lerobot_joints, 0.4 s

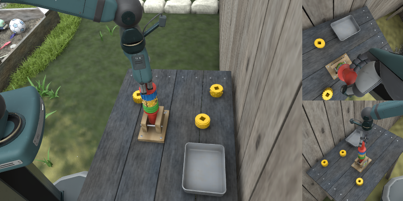R joints 2 14 103 62 96, 532 19 1042, 8 60 -80, -11 -79 -60, 49, tips 15 14 124, 21 79 125, 4 79 125. Torso joints 606. Camera 481 -560 1533, 7 69 -72, 97 -22 -12
{"j1.pos": 1.5, "j2.pos": 14.5, "j3.pos": 103.3, "j4.pos": 62.2, "j5.pos": 96.2, "grip.pos": 51, "thumb_x.pos": 14.7, "thumb_y.pos": 14.3, "thumb_z.pos": 124.0, "index_x.pos": 21.4, "index_y.pos": 78.6, "index_z.pos": 125.0, "middle_x.pos": 4.1, "middle_y.pos": 78.7, "middle_z.pos": 124.6, "t1.pos": 606.5}

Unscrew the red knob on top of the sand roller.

{"j1.pos": -2.3, "j2.pos": 11.2, "j3.pos": 107.6, "j4.pos": 60.9, "j5.pos": 153.1, "grip.pos": 51, "thumb_x.pos": 14.7, "thumb_y.pos": 14.5, "thumb_z.pos": 124.0, "index_x.pos": 21.4, "index_y.pos": 78.5, "index_z.pos": 125.0, "middle_x.pos": 4.1, "middle_y.pos": 78.8, "middle_z.pos": 124.6, "t1.pos": 606.5}
